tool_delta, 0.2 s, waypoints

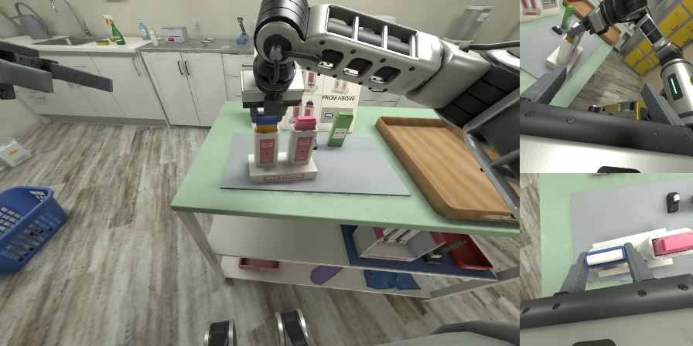R 17 206 392, -5 85 53, 100 0 9, 51. L -245 81 249, 94 33 9, 21 -34 -92, 110. Camera 404, 0 72 70, 100 0 0

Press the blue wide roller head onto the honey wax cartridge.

R503500494500500500514 L500500500
